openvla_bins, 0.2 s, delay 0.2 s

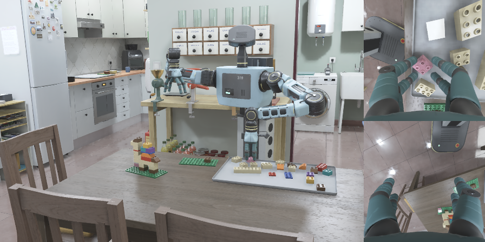R -41 -183 2195, 3 98 21, 74 12 -66, 112, tips 19 -66 131, 19 66 131, -19 66 131, -19 -66 131. L 354 182 1869, 3 98 21, -26 21 -94, 27, tips 19 21 132, 19 -21 131, -19 -21 132, -19 22 132. Camera 609, -2 -98 -21

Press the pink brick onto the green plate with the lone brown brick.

128 128 128 128 128 128 255 128 128 128 128 128 128 128 128 128 128 128 128 127 129 125 128 128 128 61 128 128 128 128 128 128 128 128 128 128 128 128
